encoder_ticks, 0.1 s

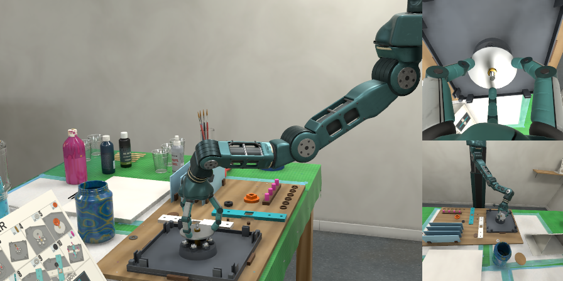R joints -37 54 43 -38 -85 -108, 585 297 102, 0 0 -100, -81 58 0, 78, tips 0 -46 152, 41 24 152, -41 24 153. Torso joints 633. Base. Camera 5 1700 753, 34 -90 -25, -94 -35 -3
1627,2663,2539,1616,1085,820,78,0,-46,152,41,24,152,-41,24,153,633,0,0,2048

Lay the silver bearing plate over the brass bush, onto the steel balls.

1626,2662,2529,1615,1095,827,63,0,-22,146,8,4,140,-8,4,140,633,0,0,2048
